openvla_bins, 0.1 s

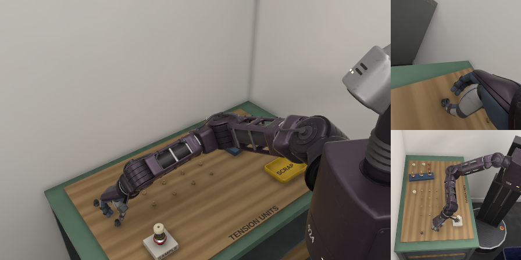R -227 240 1019, 2 81 58, -91 -22 35, 25, tips 13 20 105, 20 58 105, 6 58 106, -8 34 55, -18 33 50. Base. Camera 837, -2 -81 -58

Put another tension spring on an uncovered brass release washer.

129 128 128 128 128 128 81 128 128 128 128 128 128 128 128 128 128 128 128 128 128 128 128 128 128
